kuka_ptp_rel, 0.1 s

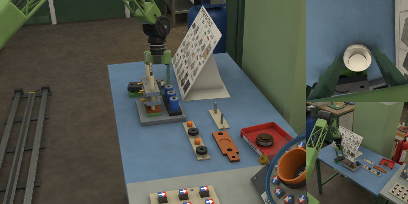R joints -20 49 98 -16 40 -44, 836 243 13, -4 -21 -98, 98 -21 0, 68. Torso joints 610. Base. Camera 592 -1401 793, 11 88 -46, 99 -16 -5

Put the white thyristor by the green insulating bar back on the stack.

PTP_REL {A1 -0.01, A2 0.00, A3 0.01, A4 -0.16, A5 0.01, A6 0.14}
GRIP(28.2)
